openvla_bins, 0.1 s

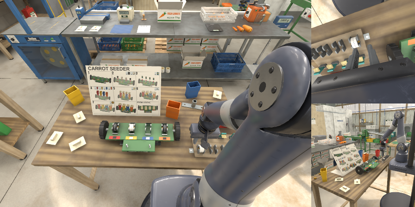R 202 178 656, 0 66 76, -100 -2 1, 26. Base. Camera 716, 0 -65 -76

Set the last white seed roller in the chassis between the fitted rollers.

133 134 133 128 128 128 59 128 128 128
